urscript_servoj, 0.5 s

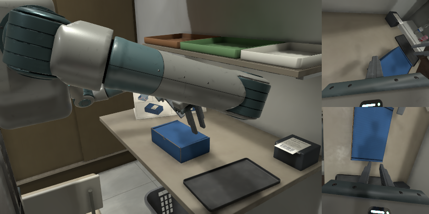R joints 70 19 -89 106 52 -86 -8, 599 1 135, 32 5 -95, 94 8 32, 32. L joints 26 33 -19 89 74 -73 -2, 666 229 96, 31 -66 -68, -39 -75 54, 0. Torso joints 909. Base. Camera 41 -753 581, 43 83 -35, 88 -48 -5
servoj([1.2215, 0.3329, -1.5496, 1.8472, 0.9005, -1.4955, -0.1331]) # right
rq_move(192) # right
servoj([0.4458, 0.5826, -0.3240, 1.5585, 1.2915, -1.2675, -0.0424]) # left
rq_move(255) # left
set_torso([0.909])
set_base([0.000, 0.000, 0.0000])

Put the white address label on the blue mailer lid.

servoj([1.1837, 0.5300, -1.5984, 1.9992, 0.5651, -1.3767, -0.1186]) # right
servoj([0.3986, 0.6619, -0.3982, 1.8005, 1.0700, -1.2186, -0.1504]) # left
set_base([0.000, 0.000, -0.0001])
